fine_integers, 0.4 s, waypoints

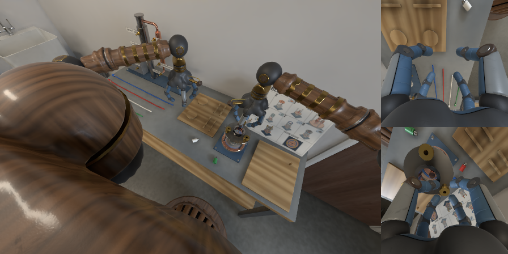R 616 93 1024, 0 0 -100, 100 -3 0, 40, tips 0 -30 179, 32 0 180, 0 30 179, -30 0 179. L 533 448 1049, 0 0 -100, -64 -76 0, 84, tips 0 52 179, 52 0 179, 0 -52 179, -52 0 179. Camera 94 47 1610, 45 35 -82, 61 -79 0
61599,9326,102395,-22500,-21909,13,3984,0,-2967,17868,3187,37,17958,44,2977,17879,-2979,-31,17856,53336,44818,104884,29478,-10766,9,8400,0,5179,17900,5183,-12,17943,-7,-5181,17893,-5153,-44,17885

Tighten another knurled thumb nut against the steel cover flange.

61548,9188,102393,-22504,-21897,7,3973,0,-2946,17861,3032,39,17938,69,3027,17874,-3018,-19,17872,53359,44840,104850,29474,-10766,7,8435,0,5185,17897,5194,-20,17937,-7,-5239,17869,-5163,-44,17879
